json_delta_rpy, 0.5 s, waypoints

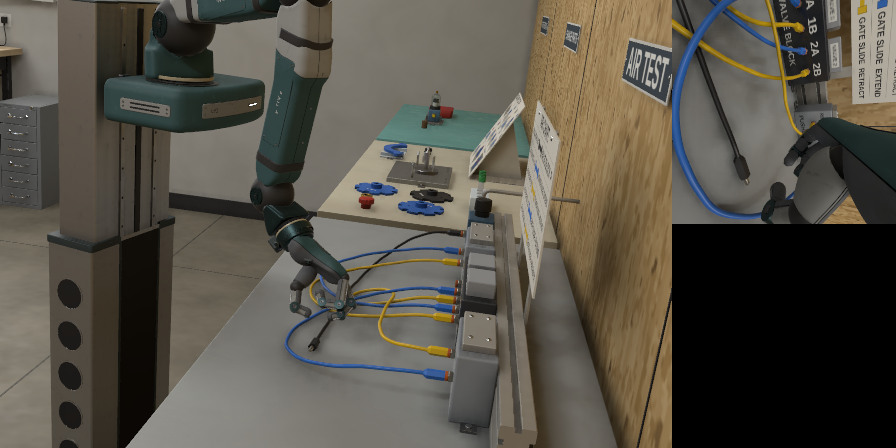R 468 -169 55, 18 -57 -80, 95 32 -1, 14, tips 17 26 107, 17 67 107, 6 44 74. Base. Camera 978 -1271 582, -39 88 -28, 90 43 9

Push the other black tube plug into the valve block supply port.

{"arm": {"position": {"x": -3.4, "y": 4.0, "z": -22.5}, "rotation": {"roll": 0.3, "pitch": -0.1, "yaw": 0.1}, "grip": 0.11, "thumb": {"thumb_x": 0.0, "thumb_y": 2.1, "thumb_z": -0.1}, "index": {"index_x": 0.0, "index_y": -2.0, "index_z": 1.0}, "middle": {"middle_x": -1.0, "middle_y": 0.0, "middle_z": 0.0}}, "base": {"forward": -0.1, "left": 0.0, "turn_left": 0.0}}
